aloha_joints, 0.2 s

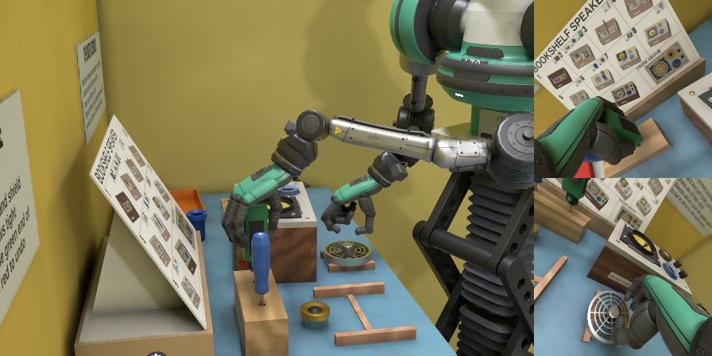R joints -19 21 -37 128 -36 -90 78, 289 -146 64, 7 -1 -100, 78 -62 6, 17, tips 17 24 107, 17 69 108, 6 43 74, -10 40 66, -22 39 59. L joints 53 8 -57 72 28 -66 28, 572 -56 159, 0 0 -100, -92 40 0, 36, tips 17 -21 124, 21 -73 125, 4 -73 125, -13 -70 121, -28 -69 109. Torso joints 373. Base. Camera 1107 858 593, -50 -81 -30, -85 53 -2
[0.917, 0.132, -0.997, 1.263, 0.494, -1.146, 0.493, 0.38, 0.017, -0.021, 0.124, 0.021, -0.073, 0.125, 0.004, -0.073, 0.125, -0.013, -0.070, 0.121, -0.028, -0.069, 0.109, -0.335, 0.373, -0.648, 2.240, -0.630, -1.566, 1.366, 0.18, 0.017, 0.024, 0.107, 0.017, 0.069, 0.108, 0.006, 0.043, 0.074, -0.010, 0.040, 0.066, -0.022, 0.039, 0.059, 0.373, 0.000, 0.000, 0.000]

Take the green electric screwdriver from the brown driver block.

[0.917, 0.132, -0.997, 1.264, 0.493, -1.147, 0.493, 0.23, 0.014, -0.028, 0.123, 0.021, -0.067, 0.124, 0.004, -0.069, 0.124, -0.012, -0.069, 0.121, -0.028, -0.069, 0.109, -0.334, 0.372, -0.648, 2.253, -0.629, -1.577, 1.357, 0.18, 0.017, 0.024, 0.107, 0.017, 0.069, 0.108, 0.006, 0.043, 0.074, -0.010, 0.040, 0.066, -0.022, 0.039, 0.059, 0.373, 0.000, 0.000, 0.000]
